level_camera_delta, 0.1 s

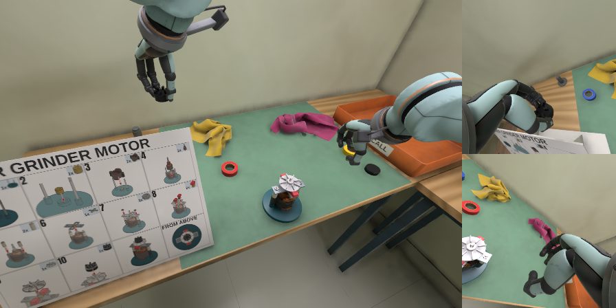R 270 305 328, 0 100 0, 3 0 100, 20, tips 14 17 90, 14 62 91, 5 37 62. L -134 176 361, -1 100 2, 84 2 -55, 25, tips 13 -19 104, 20 -57 105, 6 -57 105. Base. Camera 508, 1 69 73, 100 -2 0

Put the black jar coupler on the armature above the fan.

R502500500500500500499t500500500i500500500m500500500 L502500500500500500485t501491498i500504499m500503499 B488450500
